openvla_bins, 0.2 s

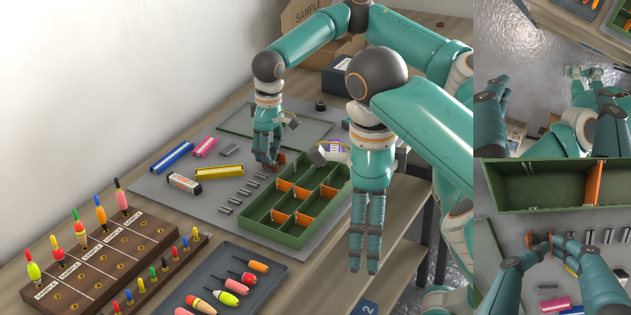R 79 2 1411, 5 85 52, -59 44 -68, 0, tips 0 -10 146, 12 6 147, -12 7 147. L 187 96 837, 9 82 56, 28 -56 78, 126, tips 0 75 145, 12 -74 147, -12 -74 147. Base. Camera 1626, -9 -82 -56

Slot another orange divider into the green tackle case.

128 128 128 128 128 128 0 128 135 124 128 124 126 128 123 126 128 128 128 128 128 128 255 128 128 128 128 128 128 128 128 128 128 128 128
